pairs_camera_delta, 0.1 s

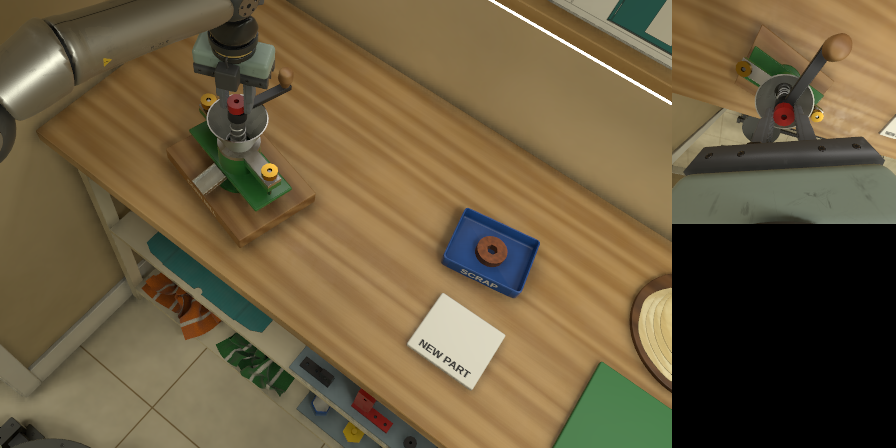R -157 -193 1036, -10 48 87, 97 23 -2, 28. Base. Camera 1052, 10 -48 -87

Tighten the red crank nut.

position x=+0 y=+1 z=-1 rotation rx=-2.7 ry=+13.6 rz=+24.3 grip=-28 | base forward=+0 left=+0 turn_left=+0.0
